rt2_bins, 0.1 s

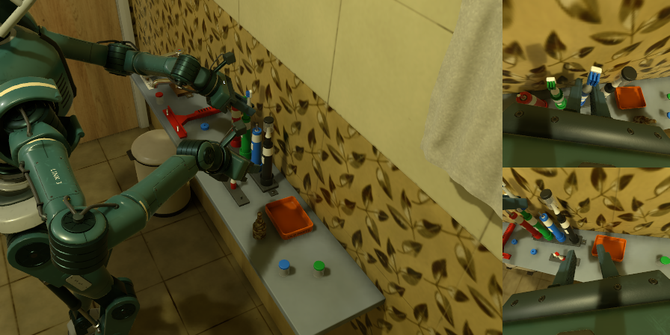R 461 -335 227, 72 27 -64, 35 -94 -1, 36. L 572 -138 227, 72 -25 -64, -33 -94 -1, 15. Camera 48 -1097 1003, 36 65 -67, 88 -48 0

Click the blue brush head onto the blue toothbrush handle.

0 128 128 128 128 128 128 172 134 126 125 128 128 142 254
